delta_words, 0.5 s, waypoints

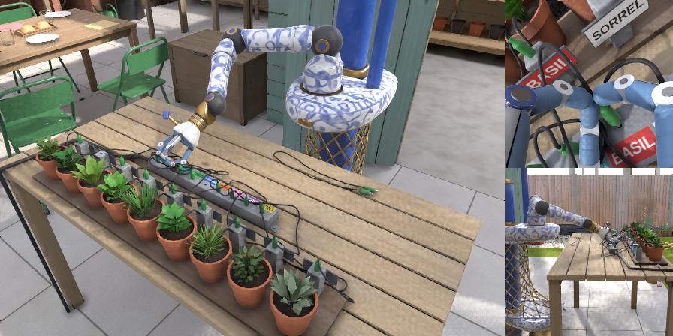R -285 662 958, -62 47 -63, -4 78 62, 1, tips 0 -5 133, 12 6 133, -5 4 134. Base. Camera 736, -1 58 81, 100 1 0

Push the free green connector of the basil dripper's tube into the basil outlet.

R right 4 down 4 away 5 tipaway 12 cw 1 tipright 12 close 1t500505497i495498497m506496495 B500500500
